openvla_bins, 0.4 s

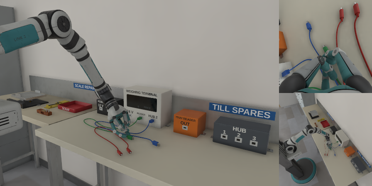R -55 193 1025, 53 81 -24, -59 56 58, 34, tips 0 31 93, -5 2 129, 13 18 146, -13 18 147, 16 6 112. Base. Camera 438, 0 -98 -21

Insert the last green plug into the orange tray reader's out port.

130 135 127 128 128 128 52 128 128 128 128 128 128 128 128 128 128 128 128 128 128 128 128 128 128
